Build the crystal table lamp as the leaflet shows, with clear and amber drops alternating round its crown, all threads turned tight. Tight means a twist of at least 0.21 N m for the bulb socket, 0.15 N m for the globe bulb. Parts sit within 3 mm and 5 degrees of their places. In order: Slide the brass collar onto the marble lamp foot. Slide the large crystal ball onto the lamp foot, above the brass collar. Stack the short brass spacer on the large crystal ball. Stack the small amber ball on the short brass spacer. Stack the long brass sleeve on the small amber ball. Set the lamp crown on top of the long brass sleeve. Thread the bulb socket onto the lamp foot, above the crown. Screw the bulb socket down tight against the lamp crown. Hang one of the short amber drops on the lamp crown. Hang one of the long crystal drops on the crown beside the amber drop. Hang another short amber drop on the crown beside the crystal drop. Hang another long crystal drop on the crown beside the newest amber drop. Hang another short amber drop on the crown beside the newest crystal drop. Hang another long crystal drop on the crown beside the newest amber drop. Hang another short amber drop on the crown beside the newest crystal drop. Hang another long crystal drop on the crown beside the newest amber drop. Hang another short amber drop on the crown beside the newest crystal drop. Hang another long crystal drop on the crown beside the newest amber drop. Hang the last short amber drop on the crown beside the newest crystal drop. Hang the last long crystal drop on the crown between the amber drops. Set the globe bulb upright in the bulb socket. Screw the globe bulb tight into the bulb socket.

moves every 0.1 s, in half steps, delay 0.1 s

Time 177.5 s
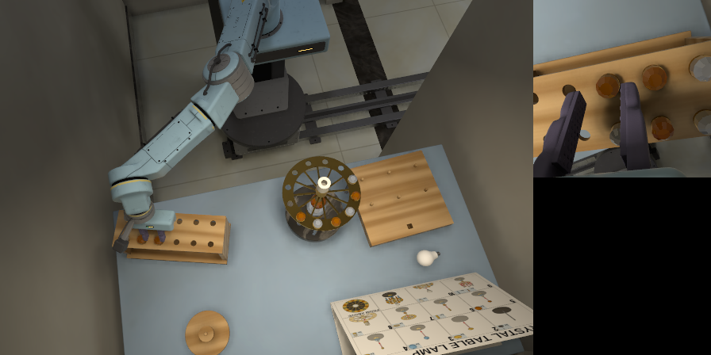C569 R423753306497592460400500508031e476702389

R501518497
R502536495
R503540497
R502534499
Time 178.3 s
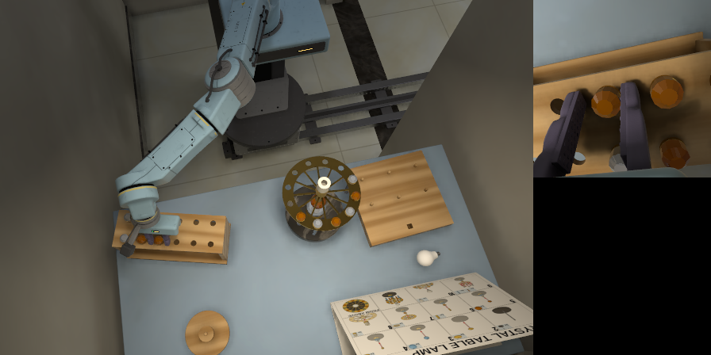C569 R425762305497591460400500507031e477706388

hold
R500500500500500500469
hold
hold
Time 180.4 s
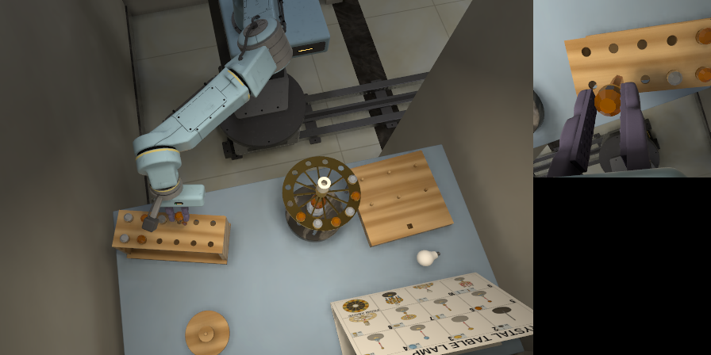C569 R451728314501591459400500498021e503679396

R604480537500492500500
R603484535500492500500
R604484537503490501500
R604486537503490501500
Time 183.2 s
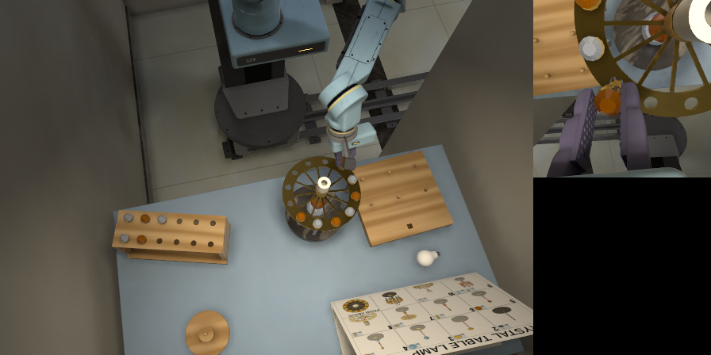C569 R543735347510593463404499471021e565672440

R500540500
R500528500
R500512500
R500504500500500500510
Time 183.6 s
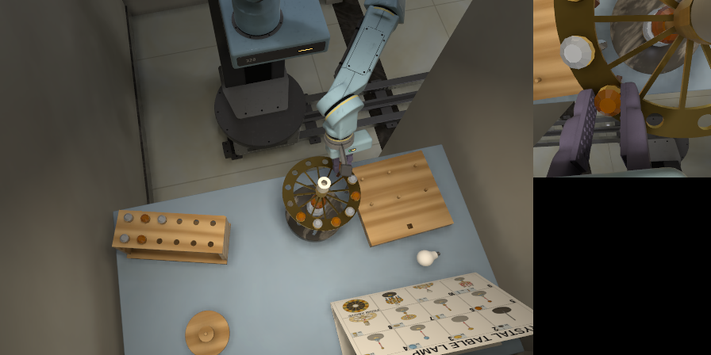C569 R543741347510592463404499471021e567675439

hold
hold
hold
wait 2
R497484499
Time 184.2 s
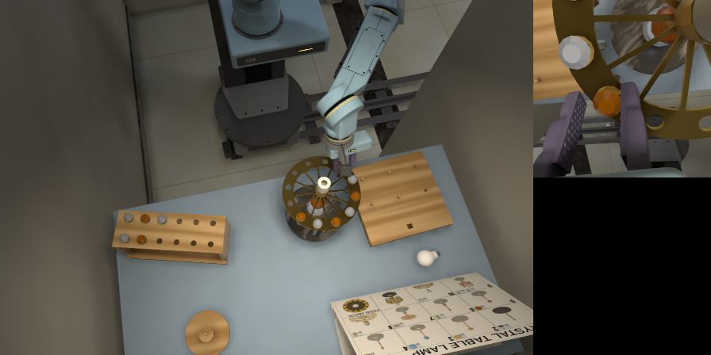C569 R543742347510593463404499471031e567676439

R492464497
R483442496500502500500
R472432494502504499500e478468498
R443444487502506499500e466472481
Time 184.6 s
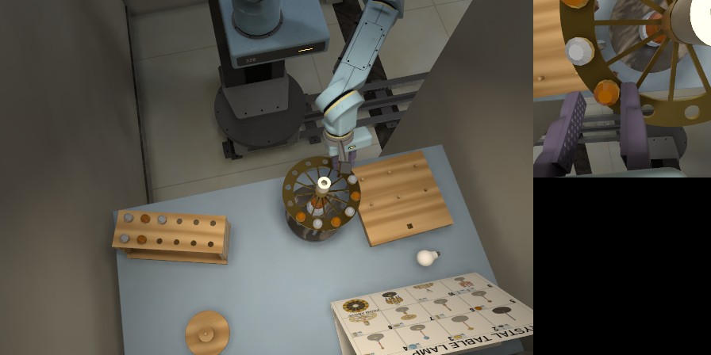C569 R541732346510593463404499472031e563670439

R414466479502506499500e455476465
R399488475502506499500
R397500476502506499500
R398510477503506501500
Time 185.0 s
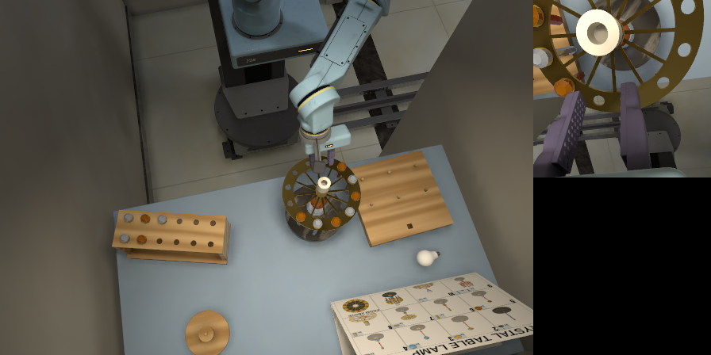C569 R522726342509593464403500476031e552666430

R395516476503506501500
R398522477502506499500
R399526477502506499500e447518444
R401530476503506501500
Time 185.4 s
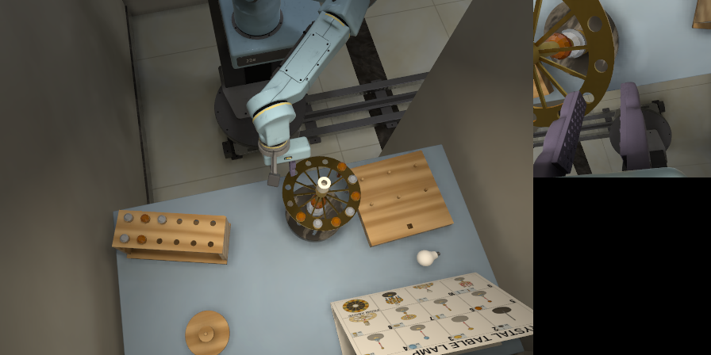C569 R499730336507594466402500481031e540668418

R401534476501506502500
R400534479500506500500
R402534478502506499500
R402536478502506499500
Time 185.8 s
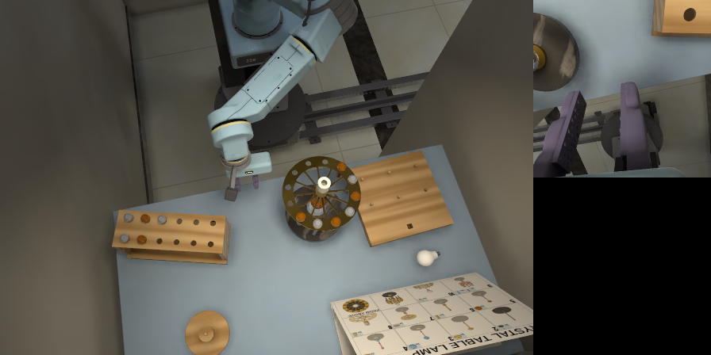C569 R477737331505594466401500485031e526673406

R402534478500506500500
R400534479501508502500e427542454
R400532479503508501500e425544460
R402530478502506499500e418544465
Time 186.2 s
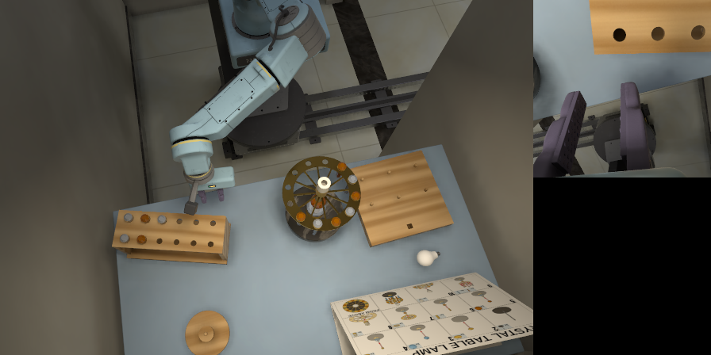C569 R455745326503595468400500491031e509682396

R398528479500506500500
R403530480500506500500
R407526480501506502500
R427518485501504502500
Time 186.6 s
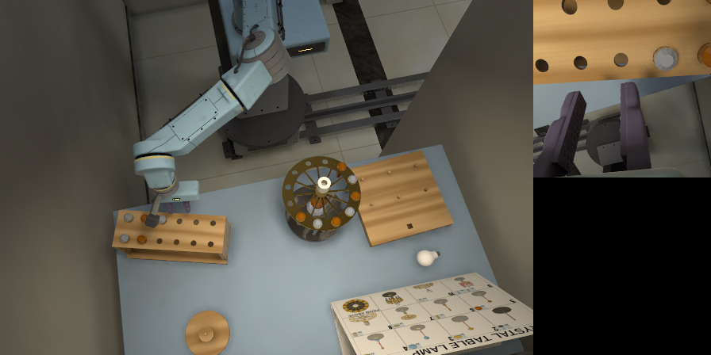C569 R434751321502595469400500496031e490691391

R452512489500502500500
R476506495
hold
hold
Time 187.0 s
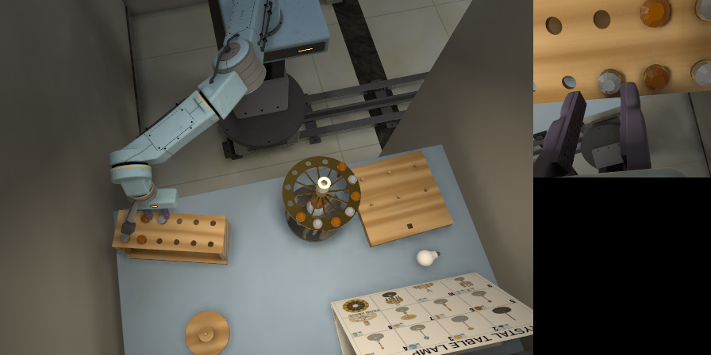C569 R424753319501595469400500497031e483694390

hold
R501518497
R502536495
R501544497
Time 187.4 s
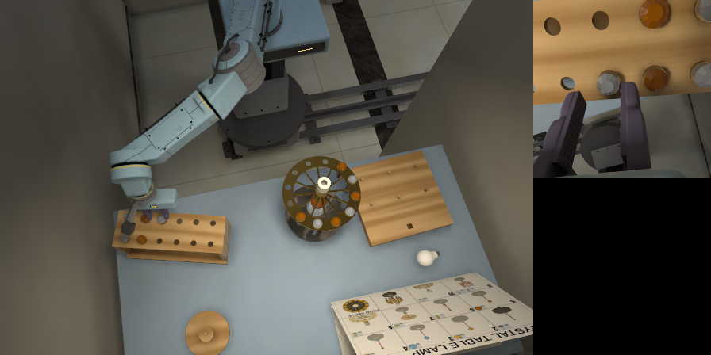C569 R425756319501595469400500497031e483696390

R500536500
R504520500
R508506499
R506500500
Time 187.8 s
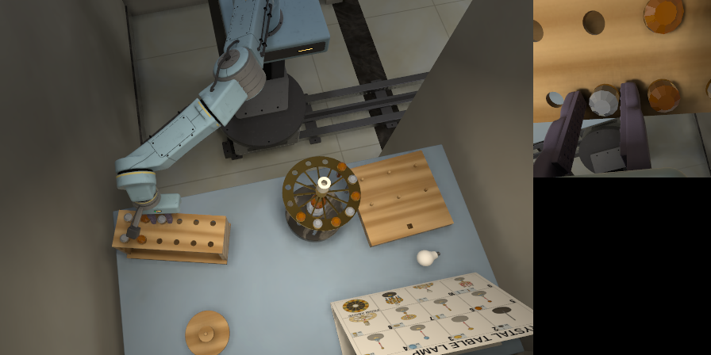C569 R425762318501595469400500497031e484699389

hold
hold
R500500500500500500469
hold
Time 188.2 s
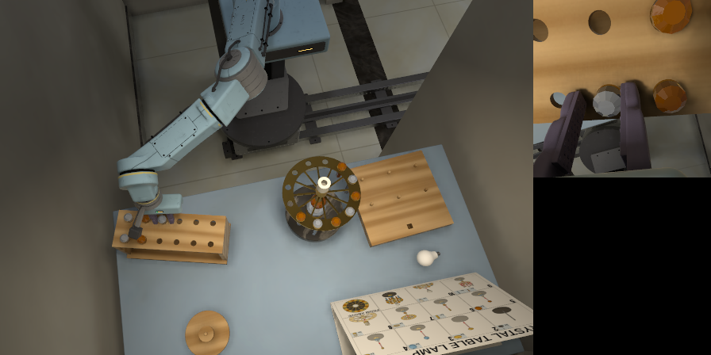C569 R426762318501595469400500497031e484699389

hold
hold
hold
hold
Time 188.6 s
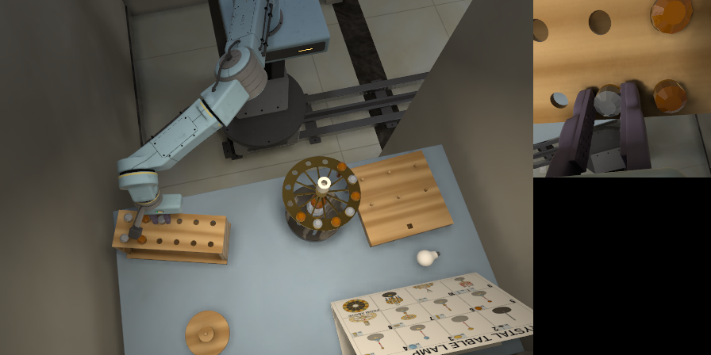C569 R426762318501595469400500497021e484699389

hold
hold
R500484500
R500464500
R500442500
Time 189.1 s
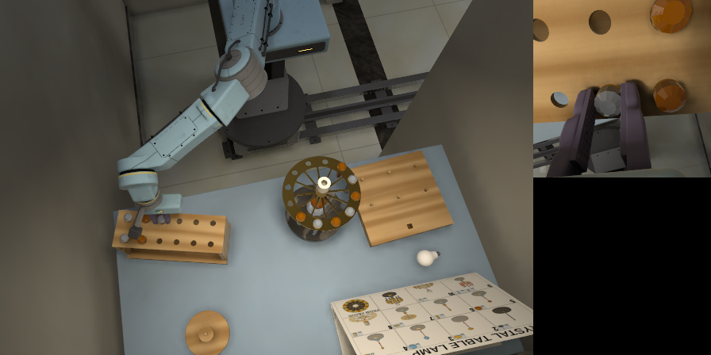C569 R426760318501595469400500497021e484696389

R500426500e499470507
R498418501
R502416499
R508416503
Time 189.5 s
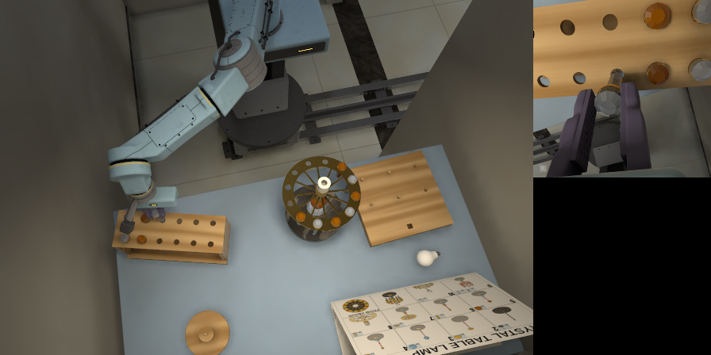C569 R426743318501595469400500497021e483689392

R519416505502496499500
R548424512502494499500
R576438522500492500500
R596452527500490500500
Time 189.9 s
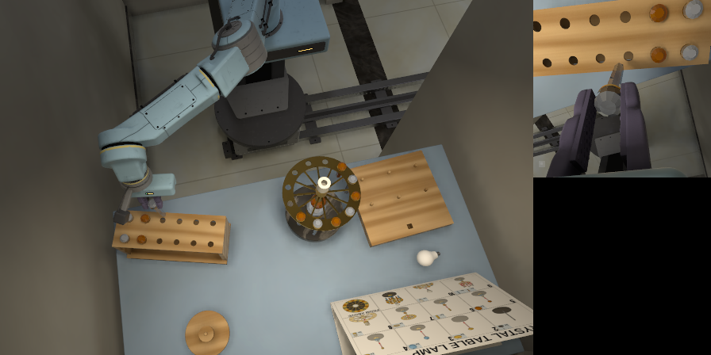C569 R433726321502595469400500494021e491677396

R598462529500490500500e590456530
R601472530502492499500
R607476529503492501500
R606478532501490502500
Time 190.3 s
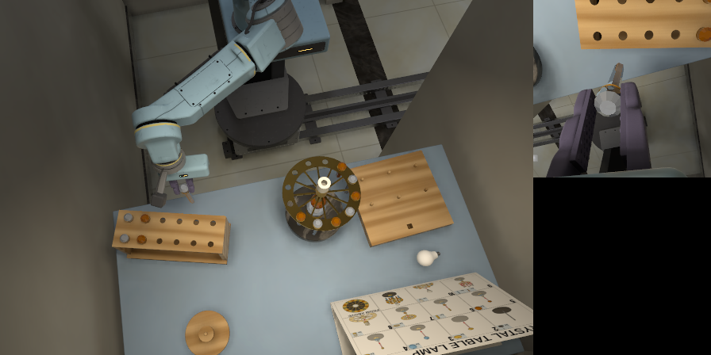C569 R455719327504595470401500487021e510668404

R604482531500490500500
R604484531502492499500
R605486530502492499500
R606486532500490500500e571482551
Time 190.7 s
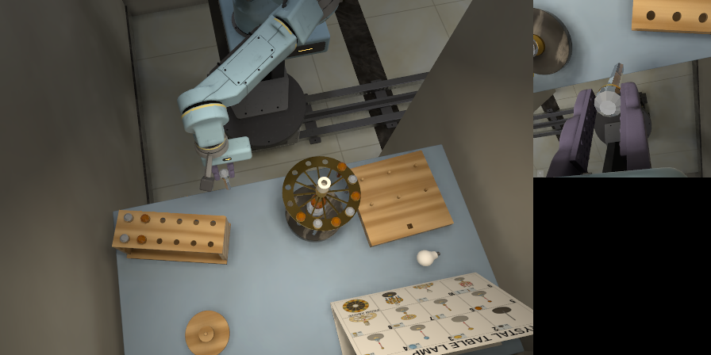C569 R478715334506595470402500480021e527661415

R604486531500490500500e569486552
R605488530500490500500e563488554
R605490530500490500500
R604490531500492500500
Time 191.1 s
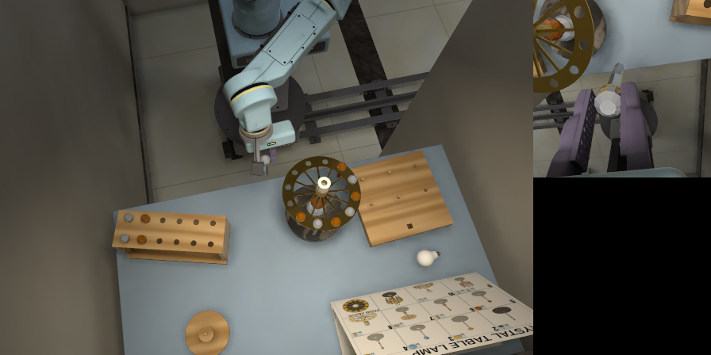C569 R501712341508595470404500472021e541658427

R605492530500492500500
R603492529500492500500
R595494526500492500500
R574496521499492498500
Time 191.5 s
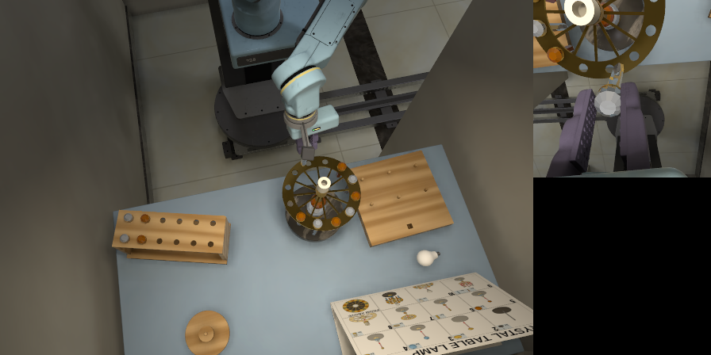C569 R524710348510595471406499466021e552657439

R551498514
R526498506502498499500
hold
hold
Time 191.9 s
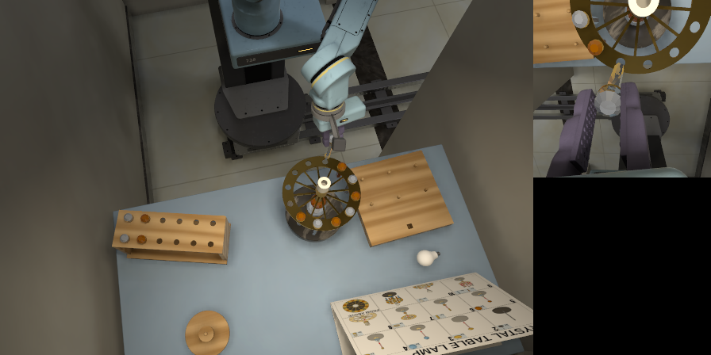C569 R534710350511595472407500463021e554657442

hold
R499514503
R499530503
R501538502e516518498
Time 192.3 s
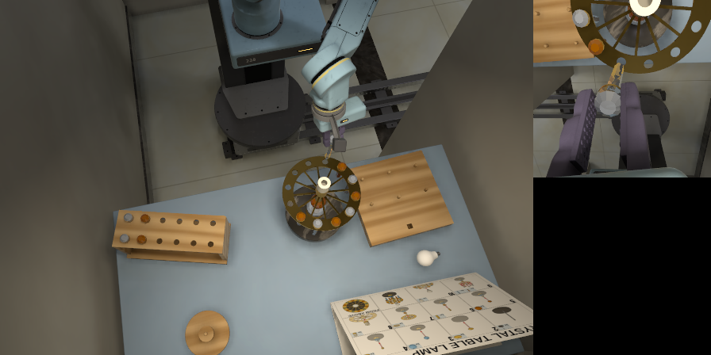C569 R533712351511595472407500463021e555658442

R501538502e516520496
R500544500e513520495
R498554501497500499500e514524492
R500570500
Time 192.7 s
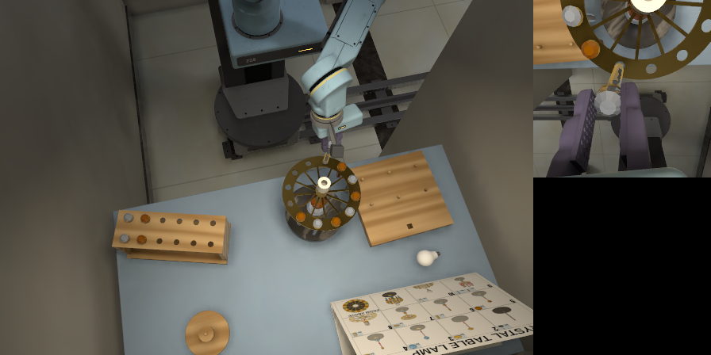C569 R534721351511595471407500463021e558663440

R500576500500500500500
R498568501
R498556501
R500540500
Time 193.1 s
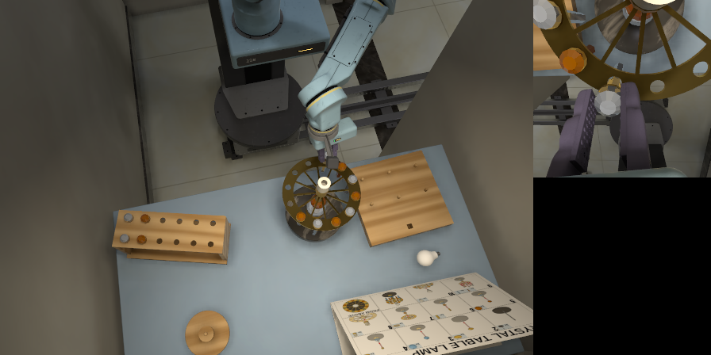C569 R533737351511595471407500464021e561670437

R500526500
R500512500
R500504500500500500510
hold
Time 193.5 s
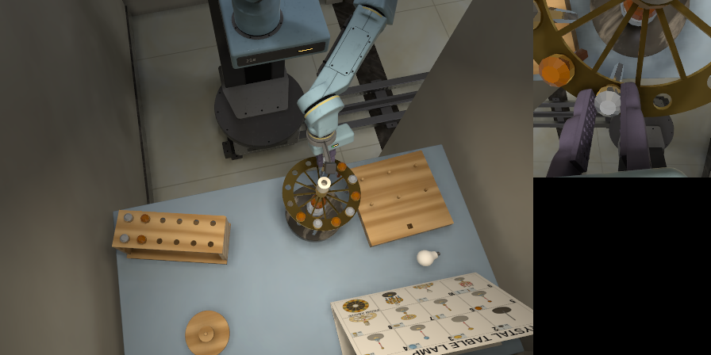C569 R533742351511595471407500463021e562672436

hold
hold
hold
hold
R497482499
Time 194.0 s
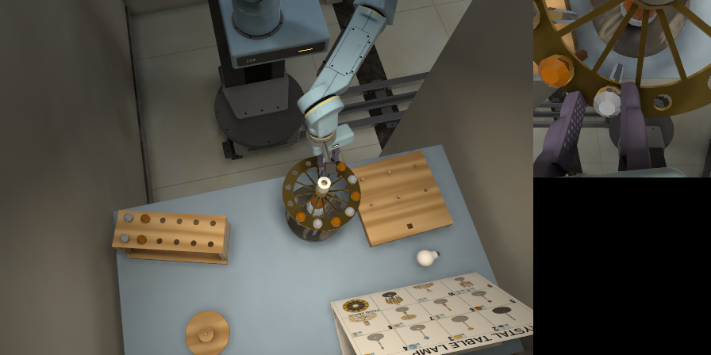C569 R533742351511595471407500463031e562672436

R492464497
R483442496500502500500
R471432493500504500500
R440442486500506500500
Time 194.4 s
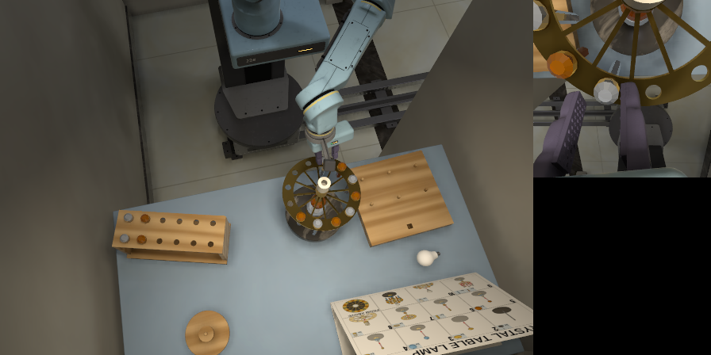C569 R531732350511595471407500464031e558666437

R410466477502508499500e453484461
R398488473502508499500
R396502474500508500500
R396510474500508500500
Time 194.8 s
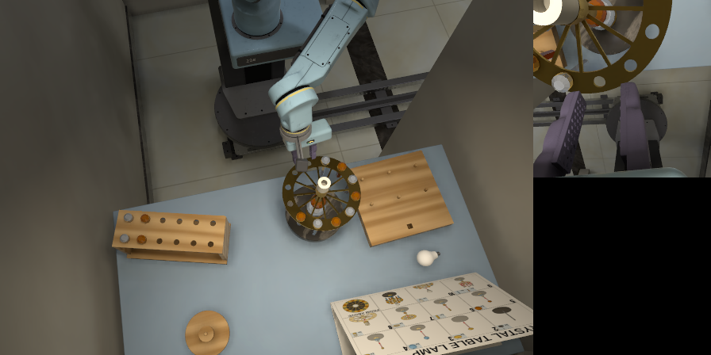C569 R512726345510595471405501470031e547663427

R395516472500508500500
R395522472500508500500
R399524475500508500500
R399528475501508502500e443528446
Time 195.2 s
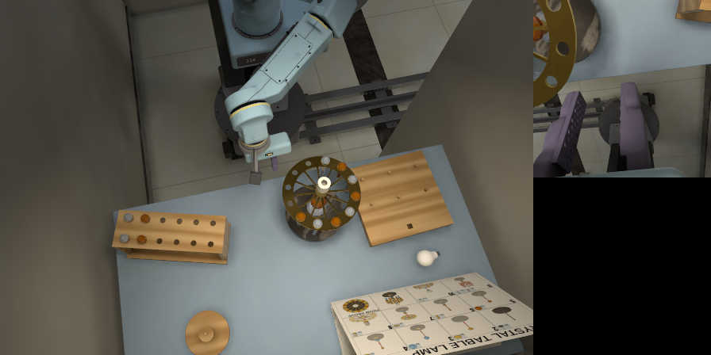C569 R489730339508595470403501476031e533666414

R401532474500508500500e443534446
R401534474500508500500
R399534477498508501500
R401536476498508501500
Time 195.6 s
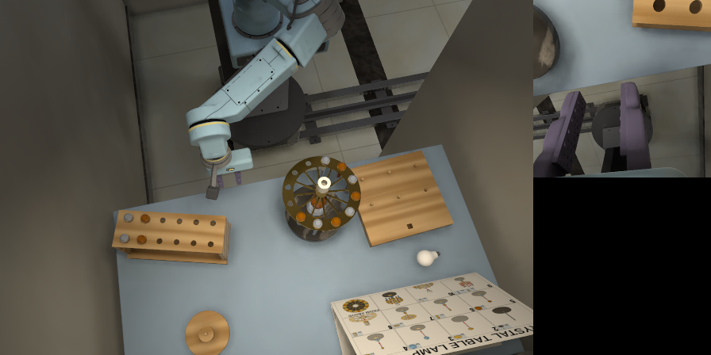C569 R466737333506595470402500482031e519673403

R401534474500508500500
R401534474500508500500
R399532477498510501500
R401532476498510501500e417548472
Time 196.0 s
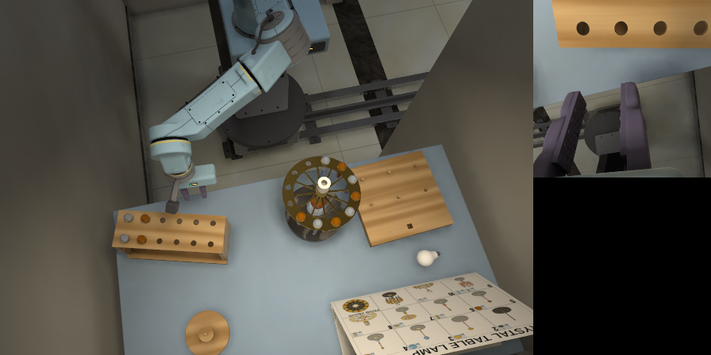C569 R444744328504595470401500488031e500682395

R401530474500508500500e410554477
R401528476500508500500e405554481
R408526477498506501500
R428520482498506501500
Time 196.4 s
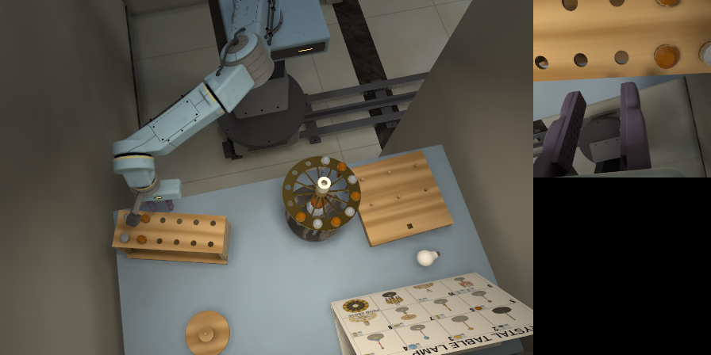C569 R423751322502595470400500495031e480694390

R452514488
R477506492
R492502497
hold
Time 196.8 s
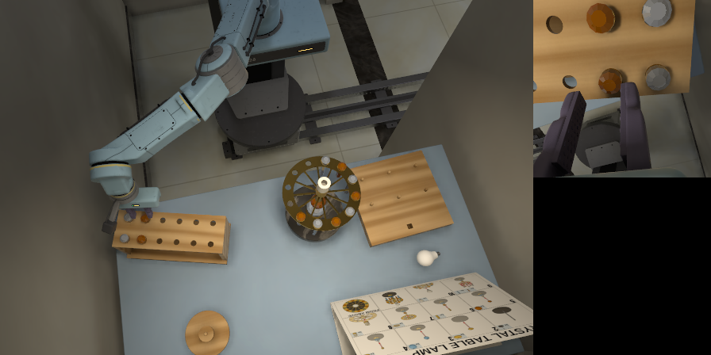C569 R413753320501595469400500497031e472698391

hold
R499518498
R501536497
R501542497
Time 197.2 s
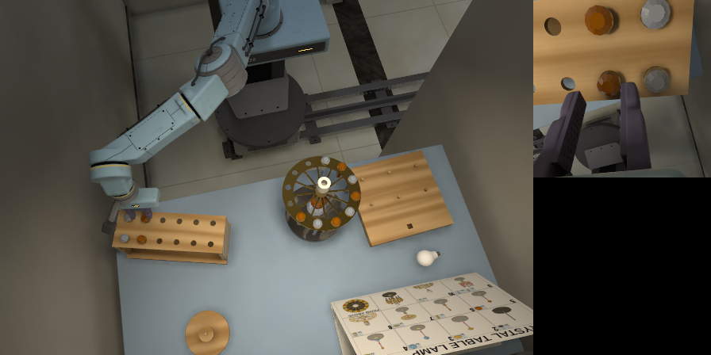C569 R413756320501595469400500497031e472700390

R502534499500502500500
R503518501
R507506501
hold
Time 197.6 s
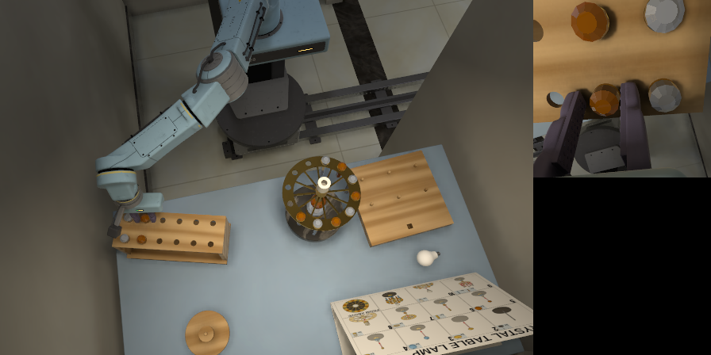C569 R414762319501595469400500498031e473702389

R502500499
hold
R500500500500500500469
hold
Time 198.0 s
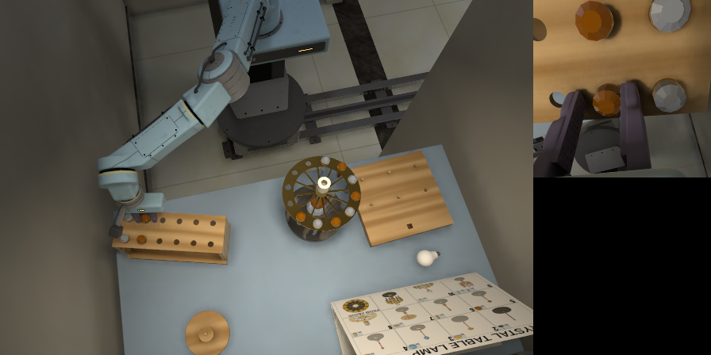C569 R414762319501595469400500498031e473702389

hold
hold
hold
hold
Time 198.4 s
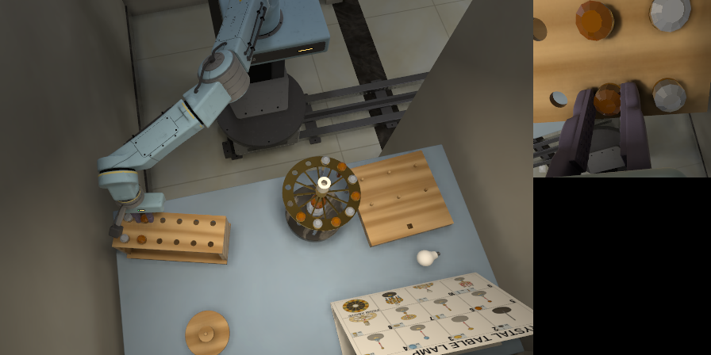C569 R414762319501595469400500498021e473702389

hold
hold
R500484500
R500464500
R500442500
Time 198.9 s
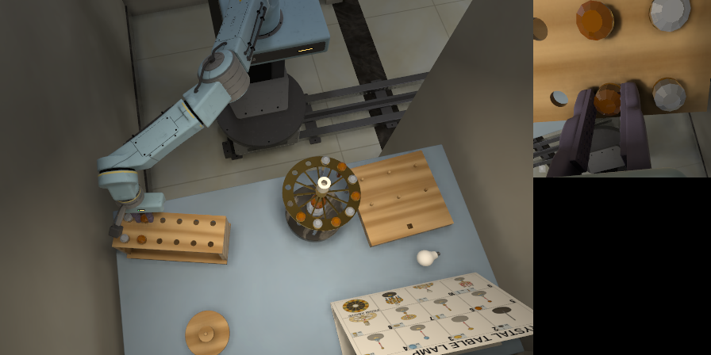C569 R414760319501595469400500497021e473699390

R500426500e499468509
R507416501e501462508
R519414503500498500500e513456510
R548424511500494500500
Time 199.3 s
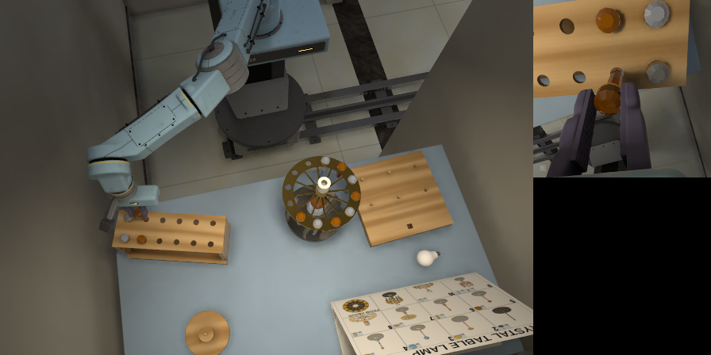C569 R415743320501595469400500497021e475691392

R575438519502488499500
R594452524503482501500
R602464527503476501500
R607474527504474500500
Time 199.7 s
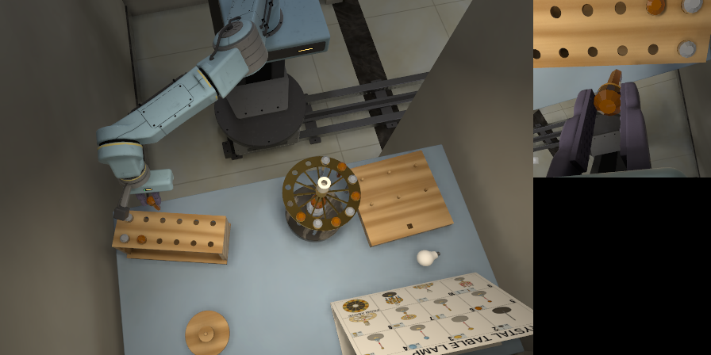C569 R432730324504595470401499486021e492677396

R605480528504474500500
R607484527502474499500e580462532
R608486527502476499500
R608488527503474501500
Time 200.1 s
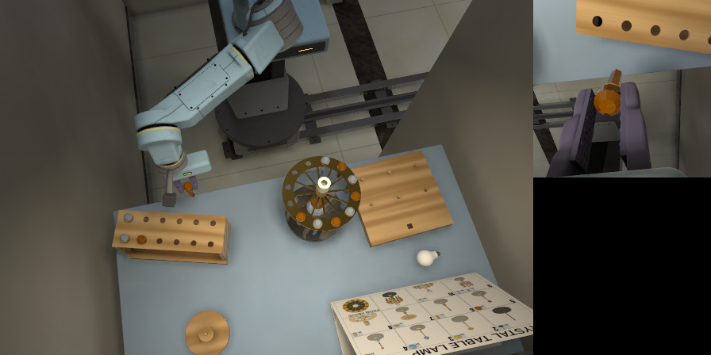C569 R456726330509596472406500467021e509668403

R609488528502474499500
R609488528502474499500
R607488527502474499500
R607488527500474500500
